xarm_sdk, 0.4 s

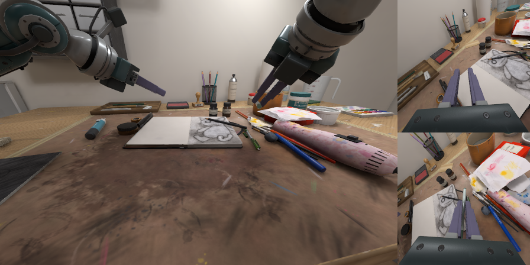R 517 117 103, 56 46 -69, 20 -88 -43, 7. L 431 379 114, 89 9 -45, 1 -98 -19, 20. Head 35 24. Camera 175 53 160, 75 53 -41, 58 -82 0
right.set_servo_cartesian([516.9, 117.2, 103.3, -148.0, -35.4, -7.3])
right.set_gripper_position(76)
left.set_servo_cartesian([431.1, 379.2, 114.2, -157.7, -60.8, -19.0])
left.set_gripper_position(210)
head.move(35.2, 24.1)

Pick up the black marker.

right.set_servo_cartesian([523.5, 116.3, 93.1, -155.4, -40.4, 5.4])
right.set_gripper_position(0)
left.set_servo_cartesian([437.3, 422.0, 95.4, -171.9, -53.8, 7.9])
head.move(35.2, 24.2)
